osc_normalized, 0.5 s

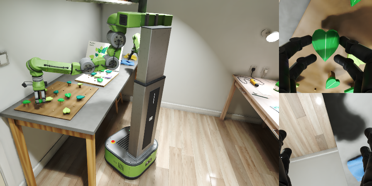R 410 -428 136, 0 0 -100, 97 24 0, 126, tips 18 -74 147, 18 74 147, -18 74 147, -18 -74 147. L 299 661 69, 0 0 -100, 90 -44 0, 42, tips 18 29 146, 18 -29 147, -18 -24 145, -18 24 146. Base. Camera -816 1071 714, 53 -72 -45, -77 -63 10

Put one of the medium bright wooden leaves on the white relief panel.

[0.000, -0.003, -0.002, 0.000, 0.000, 0.000, -1.00, 0.000, 0.000, 0.000, 0.000, 0.000, 0.000, 0.000, 0.000, 0.000, 0.000, 0.000, 0.000, 0.289, -0.584, 0.129, 0.004, 0.000, 0.182, 0.57, 0.000, 0.000, 0.000, 0.000, 0.000, 0.000, 0.000, 0.000, 0.000, 0.000, 0.000, 0.000, 0.000, 0.000, 0.000]
